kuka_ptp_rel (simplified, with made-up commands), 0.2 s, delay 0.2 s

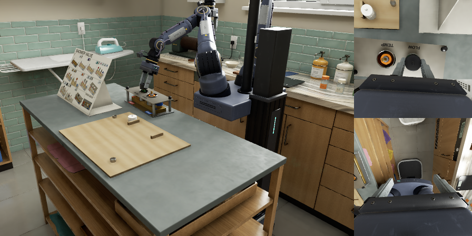R joints -42 10 -3 90 -15 92 39, 348 -81 367, 0 0 -100, 0 -100 0, 110. L joints -45 68 -100 125 60 43 8, 338 401 112, 3 39 -92, 100 -7 1, 41. Torso joints 562. Base. Camera -947 1272 563, 70 -60 -38, -65 -76 1

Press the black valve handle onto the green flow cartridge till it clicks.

L: PTP_REL {A1 0.45, A2 -0.04, A3 0.86, A4 0.13, A5 0.66, A6 -0.73, A7 -0.32}
L: GRIP(31.1)
